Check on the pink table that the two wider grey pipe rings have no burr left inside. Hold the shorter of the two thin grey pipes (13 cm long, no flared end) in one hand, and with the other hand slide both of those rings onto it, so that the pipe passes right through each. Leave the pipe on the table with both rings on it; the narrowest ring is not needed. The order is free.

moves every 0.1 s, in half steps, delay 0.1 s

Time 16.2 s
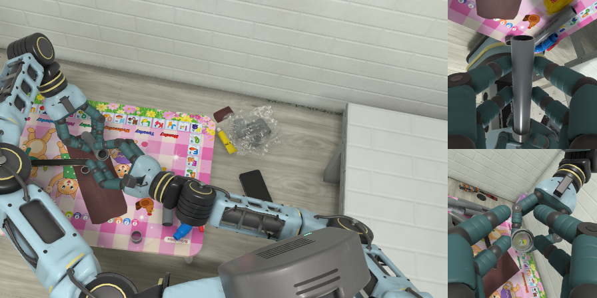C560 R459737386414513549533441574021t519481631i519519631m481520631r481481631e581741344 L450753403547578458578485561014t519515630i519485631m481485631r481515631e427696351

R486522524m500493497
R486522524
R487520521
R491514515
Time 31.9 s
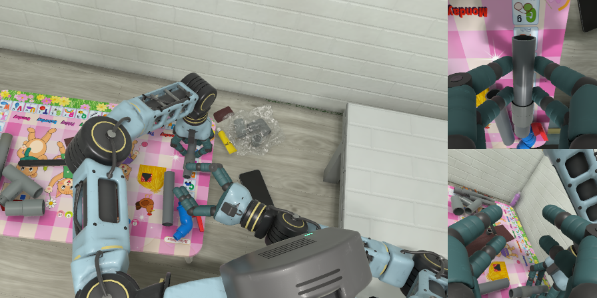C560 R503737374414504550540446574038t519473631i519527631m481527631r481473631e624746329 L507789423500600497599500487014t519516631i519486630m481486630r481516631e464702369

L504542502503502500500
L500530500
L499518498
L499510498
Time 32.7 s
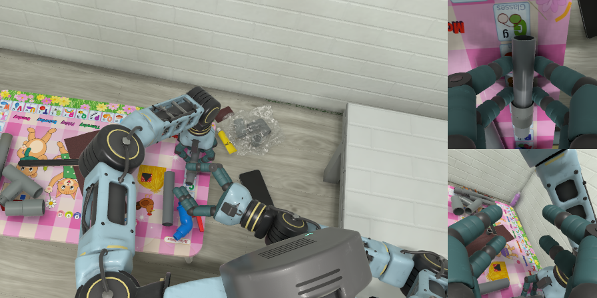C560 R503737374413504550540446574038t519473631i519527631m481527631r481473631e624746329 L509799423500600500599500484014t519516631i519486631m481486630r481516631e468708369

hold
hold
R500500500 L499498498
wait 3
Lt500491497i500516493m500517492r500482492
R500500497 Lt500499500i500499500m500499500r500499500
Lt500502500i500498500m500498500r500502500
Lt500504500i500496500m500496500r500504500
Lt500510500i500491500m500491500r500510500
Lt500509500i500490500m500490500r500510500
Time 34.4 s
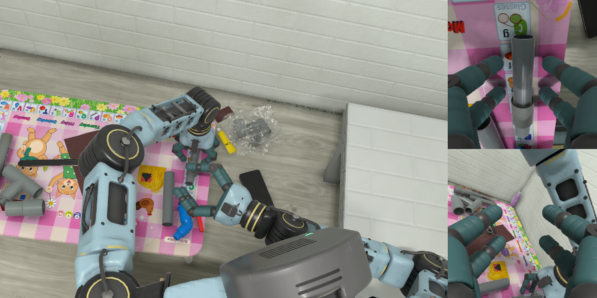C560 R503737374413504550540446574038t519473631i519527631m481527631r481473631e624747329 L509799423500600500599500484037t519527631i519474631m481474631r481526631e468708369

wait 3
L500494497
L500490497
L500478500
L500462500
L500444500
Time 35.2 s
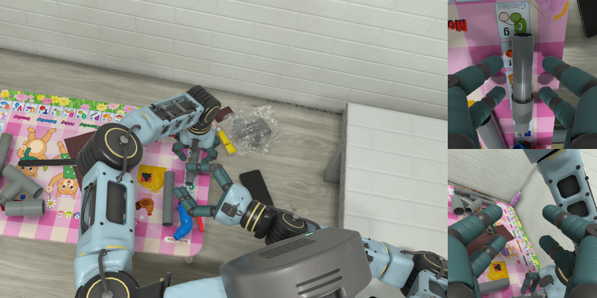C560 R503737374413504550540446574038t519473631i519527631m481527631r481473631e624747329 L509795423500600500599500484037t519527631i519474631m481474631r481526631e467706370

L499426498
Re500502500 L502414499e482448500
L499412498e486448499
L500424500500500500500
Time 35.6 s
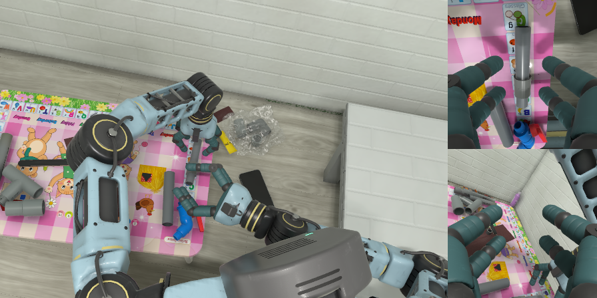C560 R503737374413504550540446574038t519473631i519527631m481527631r481473631e624747329 L509782423500600500599500484037t519527631i519474631m481474631r481526631e463697369

L499442498
L500464497
hold
L502494499
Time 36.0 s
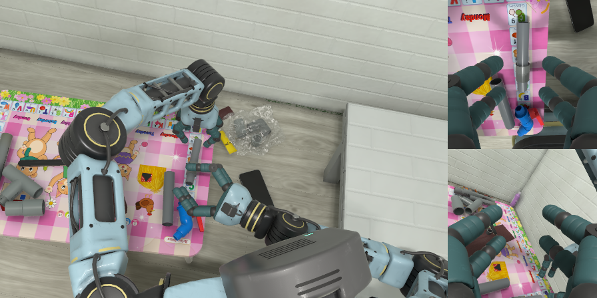C560 R503737374413504550540446574038t519473631i519527631m481527631r481473631e624747329 L509774423500600500599500484037t519527631i519474631m481474631r481526631e462693369

L500498500
hold
hold
hold
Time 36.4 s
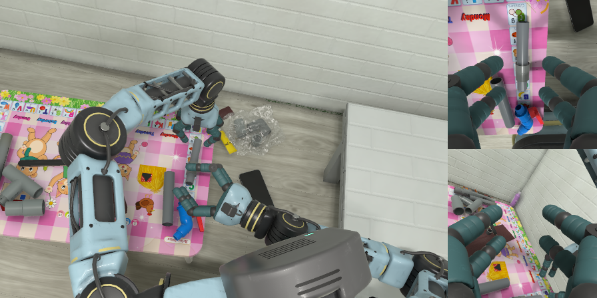C560 R503737374413504550540446574038t519473631i519527631m481527631r481473631e624747329 L509774423500600500599500484037t519527631i519474631m481474631r481526631e462693369

hold
hold
hold
hold
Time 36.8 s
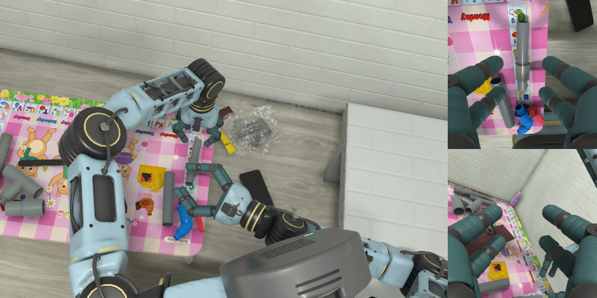C560 R503737374413504550540446574038t519473631i519527631m481527631r481473631e624747329 L509774423500600500599500484037t519527631i519474631m481474631r481526631e462693369

done
